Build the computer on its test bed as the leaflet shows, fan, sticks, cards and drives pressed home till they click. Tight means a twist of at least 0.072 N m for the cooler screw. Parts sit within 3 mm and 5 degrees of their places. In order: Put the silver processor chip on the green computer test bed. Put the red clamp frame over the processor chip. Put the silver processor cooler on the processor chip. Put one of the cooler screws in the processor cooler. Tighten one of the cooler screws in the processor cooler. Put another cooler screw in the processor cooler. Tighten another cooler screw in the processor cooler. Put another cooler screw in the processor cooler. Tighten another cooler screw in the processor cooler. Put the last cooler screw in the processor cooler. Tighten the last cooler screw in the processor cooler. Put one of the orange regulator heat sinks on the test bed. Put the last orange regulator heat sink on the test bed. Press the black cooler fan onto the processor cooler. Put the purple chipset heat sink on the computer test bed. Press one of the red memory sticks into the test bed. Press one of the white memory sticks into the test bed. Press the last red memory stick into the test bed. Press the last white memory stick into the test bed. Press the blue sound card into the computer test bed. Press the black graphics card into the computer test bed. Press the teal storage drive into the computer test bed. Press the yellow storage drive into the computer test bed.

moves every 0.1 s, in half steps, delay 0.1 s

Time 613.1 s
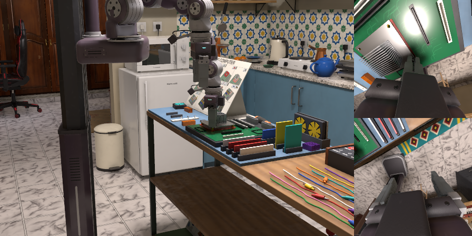C514 R518558599499600501514501401094e491438615 L533616682499600500459500409008e510493695

L498498502500614498500
L498498502502614498500
L498498502502616498500
L498498502502616500500
L498498502500614500500
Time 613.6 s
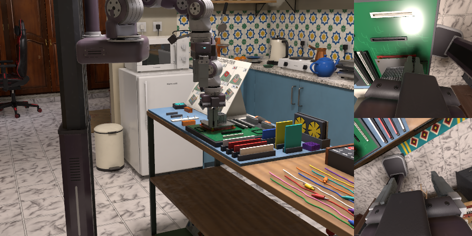C514 R518558599499600501514501401094e491438615 L533616682500600500400500492008e510493695

L498498502500614500500
L498498502500614500500
L498498502500614498500
L498498502500612498500
L498498502500590498500
